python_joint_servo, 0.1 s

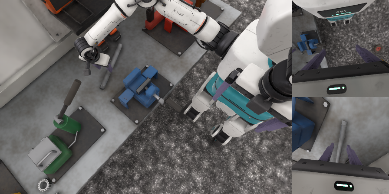R joints -35 127 -6 74 -50 70 -41, 378 -612 90, -18 -8 -98, 43 -90 0, 54. L joints 156 3 -106 72 -25 102 -113, 304 -27 437, 0 0 -100, 0 100 0, 128. Torso joints 390. Camera 570 -111 944, -23 -25 -94, -67 74 -3
right.servo_j([-0.612, 2.213, -0.108, 1.286, -0.879, 1.218, -0.715])
right.gripper.move(0.054)
left.servo_j([2.719, 0.047, -1.854, 1.263, -0.428, 1.777, -1.972])
left.gripper.move(0.128)
torso.move(0.390)

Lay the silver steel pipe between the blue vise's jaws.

right.servo_j([-0.616, 2.211, -0.107, 1.289, -0.881, 1.211, -0.712])
